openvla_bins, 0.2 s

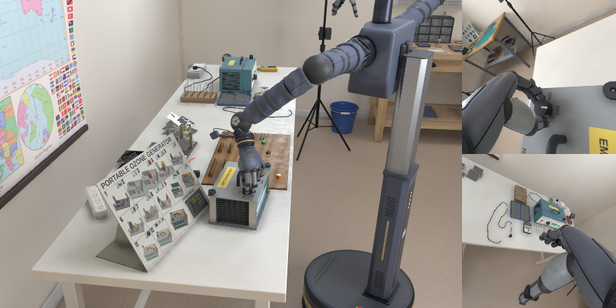R 562 -691 2347, 0 91 42, -83 -23 51, 96, tips 15 -12 123, 21 106 124, 4 106 125, -13 107 122, -28 104 102. L 54 113 1592, 0 92 40, -32 -38 87, 25, tips 15 -27 124, 24 -67 126, 6 -67 125, -10 -43 56, -22 -42 51. Base. Camera 909, 0 -91 -42

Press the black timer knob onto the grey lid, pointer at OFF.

128 128 128 128 128 128 255 128 128 128 128 128 128 128 128 128 128 128 128 128 128 128 128 128 128 128 128 128 28 129 128 128 128 128 128 128 128 128 128 128 128 128 128 128 128 128 128
